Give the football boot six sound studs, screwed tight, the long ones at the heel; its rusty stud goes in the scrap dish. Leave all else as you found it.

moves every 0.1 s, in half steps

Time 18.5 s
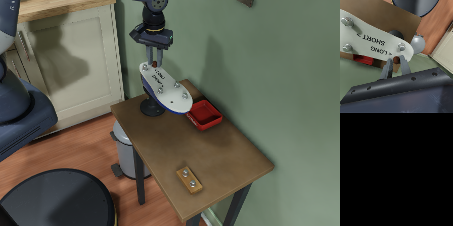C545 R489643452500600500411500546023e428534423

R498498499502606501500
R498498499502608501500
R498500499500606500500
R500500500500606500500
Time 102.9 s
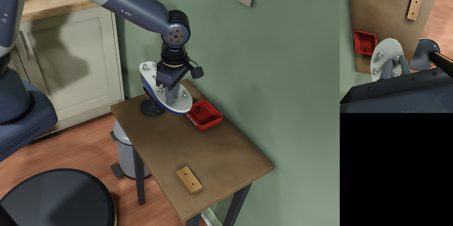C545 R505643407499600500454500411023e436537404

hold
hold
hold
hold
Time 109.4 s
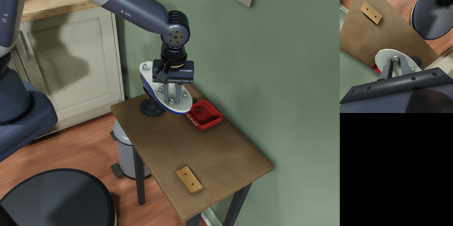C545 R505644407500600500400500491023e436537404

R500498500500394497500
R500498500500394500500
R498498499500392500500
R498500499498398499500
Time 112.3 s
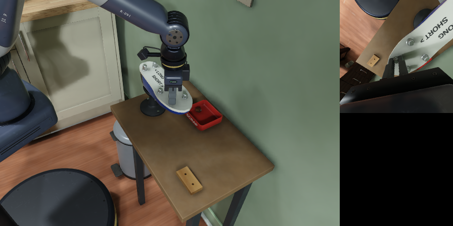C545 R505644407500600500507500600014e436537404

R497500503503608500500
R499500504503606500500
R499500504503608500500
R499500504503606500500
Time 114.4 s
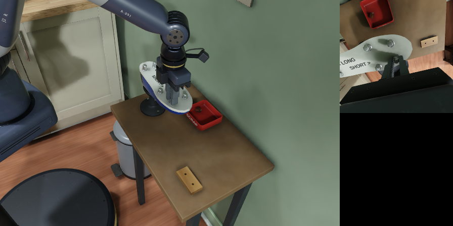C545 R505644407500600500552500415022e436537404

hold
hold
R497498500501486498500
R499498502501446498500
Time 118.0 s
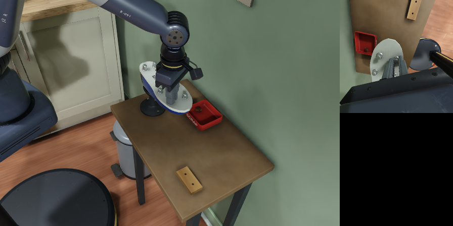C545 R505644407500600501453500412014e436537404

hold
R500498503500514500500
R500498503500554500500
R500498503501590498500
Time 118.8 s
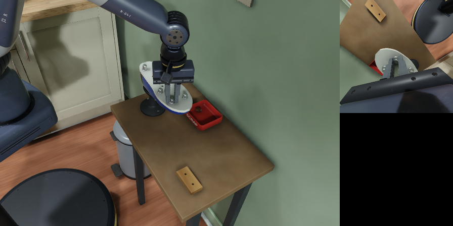C545 R505644407500600500400500499014e436537404

R500498503503608500500
R500498503503608500500
R500498503501608498500
R500498503501608498500
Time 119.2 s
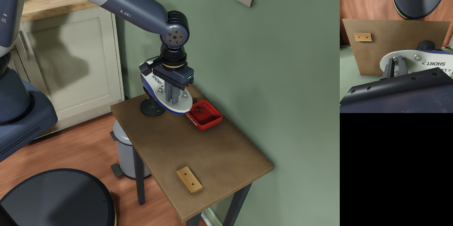C545 R505644407500600500429500571014e436537404

R500498503503608500500
R500498503503610500500
R500498503503608500500
R500498503503608500500
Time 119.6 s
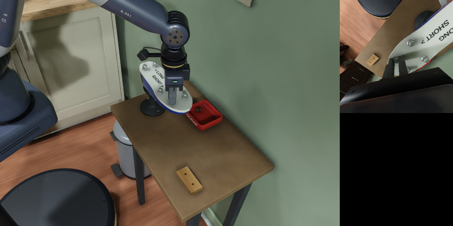C545 R505644407500600500502500600014e436537404

R500500503503610500500
R500500503503610500500
R500500503503610500500
R500500503501608498500
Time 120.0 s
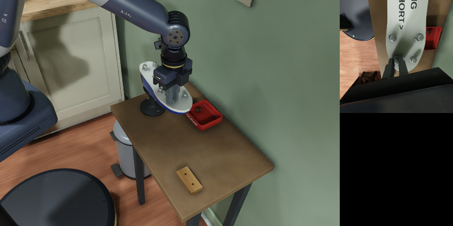C545 R505644407500600500567500574014e436537404

R500500503501608498500
R500500503503608500500
R500500503504610498500
R500500503501608498500
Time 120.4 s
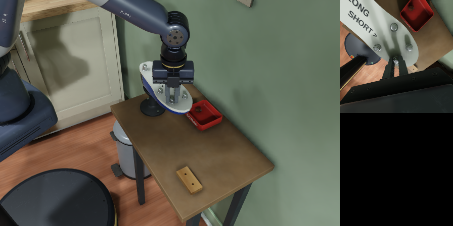C545 R505644407500600500600500504014e436537404

R500500503501610498500
R500500503501610498500
R500500503503608500500
R500500503503594500500
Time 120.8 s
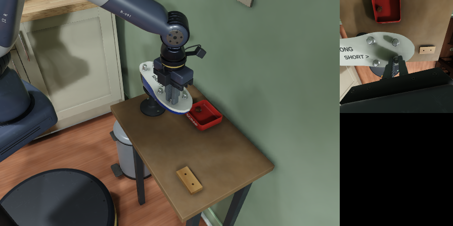C545 R505644407500600500565500424014e436537404

R500500503501556498500
hold
hold
R500500500500500500500
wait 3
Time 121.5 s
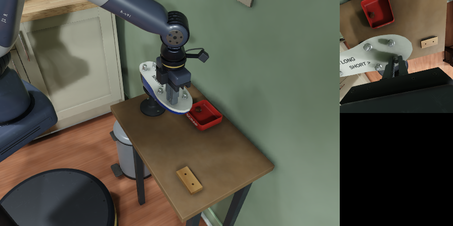C545 R505644407500600500553500415014e436537404

hold
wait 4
R500500500500500500510
R500500500500500500509
hold
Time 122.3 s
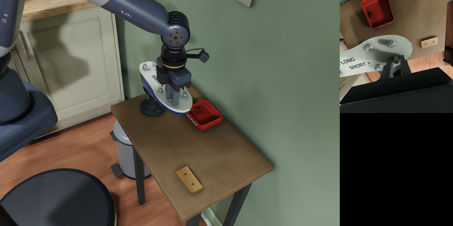C545 R505644407500600500553500415023e436537404

R497498500
R497498500501484498500
R499498502501444498500
R499500502498408499500
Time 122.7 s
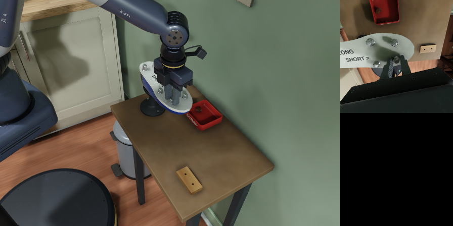C545 R505644407500600501574500433023e436537404

R499500502498396499500
R499498502500392500500
R500498500500392500500
R498500499498394499500
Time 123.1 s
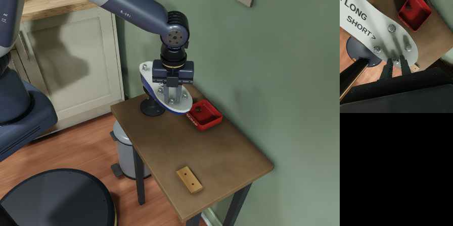C545 R505644407500600501600500497023e436537404

R498500499498394499500
R498498499498394499500
R500498500498394499500
R499500502497392500500
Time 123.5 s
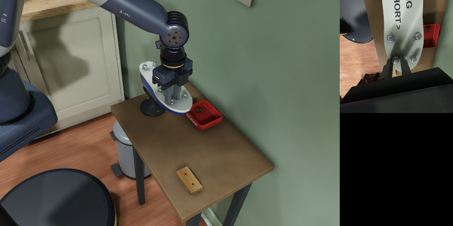C545 R505644407501600501563499577023e435536404

R499500502497392500500
R498500499500394500500
R498498499500392500500
R498498499498392499500
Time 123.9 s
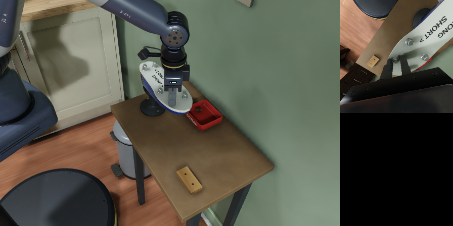C545 R505644407500600501488499599023e436537404

R499498502498394499500
R497500500497396500500
R498500499497392500500
R498500499500390500500
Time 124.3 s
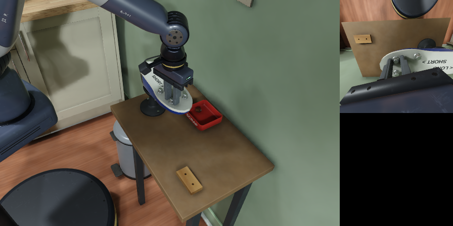C545 R505644407500600500420500561023e436537404

R500498500500392500500
R499498502498394499500
R499498502498394499500
R498500499498392499500
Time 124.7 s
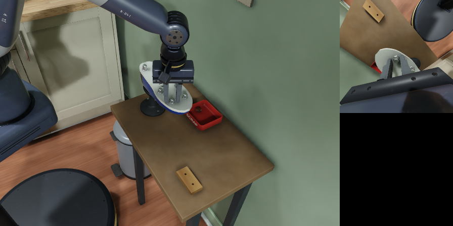C545 R505644407500600501401500484023e436537404

R498500499498392499500
R497500500498396499500
R499498502498394499500
R500498500500408500500
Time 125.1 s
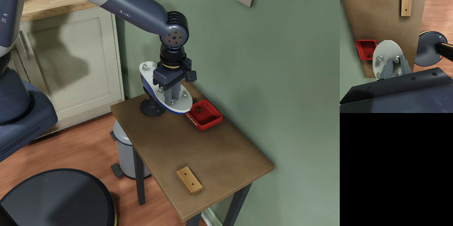C545 R505644407501600501442501419023e436536404

R498498499500452500500
hold
hold
hold
R500500500500500500477
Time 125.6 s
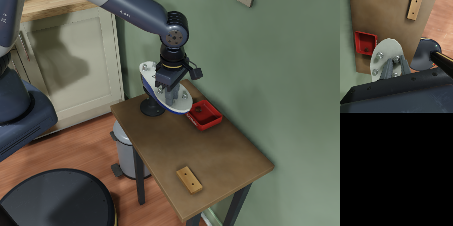C545 R505644407500600501453501412023e436536404

hold
hold
hold
R500498503500516500500
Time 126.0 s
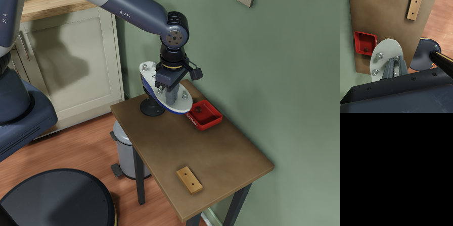C545 R505644407500600501453501412014e436537404

R500498503500556500500
R500498503501590498500
R500498503501604498500
R500498503503604500500
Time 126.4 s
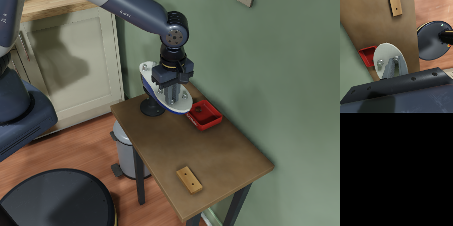C545 R505644407500600500413500450014e436537404

R500498503503606500500
R500498503503608500500
R500498503503606500500
R499498502503604500500
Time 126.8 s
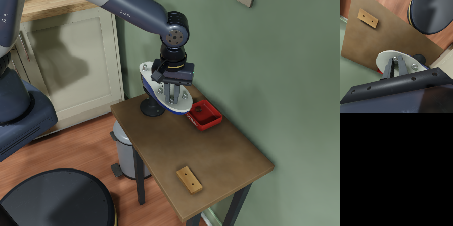C545 R505644407500600500404500526014e436537404

R499498502503606500500
R499498502503604500500
R499498502503606500500
R499498502503604500500
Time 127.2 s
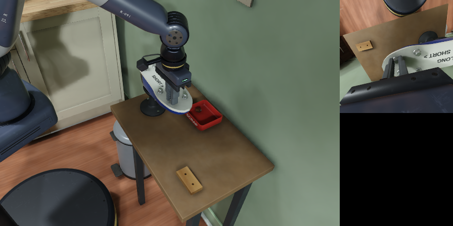C545 R505644407500600500452500588014e436537404

R500498503502602501500
R500498503502604501500
R500498503503606500500
R499498502501604498500
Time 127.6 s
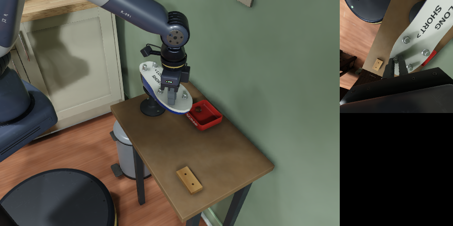C545 R505644407500600500526500596014e436537404

R499498502501604498500
R500498503503604500500
R500498503503604500500
R500498503501602498500
